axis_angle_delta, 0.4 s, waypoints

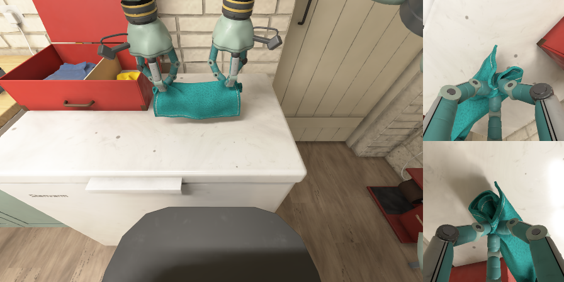R 545 -40 150, 8 6 -99, -62 79 0, 6, tips 0 -12 144, 10 6 143, -8 5 142. L 521 124 150, 9 -4 -99, 37 93 0, 9, tips 0 14 144, 8 -6 142, -12 -4 143. Base. Head 0 48. Camera 105 1 401, 66 0 -75, 0 -100 0

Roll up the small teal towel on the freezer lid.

right position: -0.4 -0.1 -0.4; rotation: -0.05 0.12 -0.99 0.5; gripper: 1.1; thumb: 0.0 1.9 -1.2; index: -2.4 -1.4 -1.8; middle: 2.3 -1.4 -1.8
left position: -0.1 -0.1 -0.4; rotation: 0.00 0.12 -0.99 0.2; gripper: 0.9; thumb: 0.0 -2.1 -1.2; index: -2.1 1.4 -1.7; middle: 2.5 1.2 -1.7
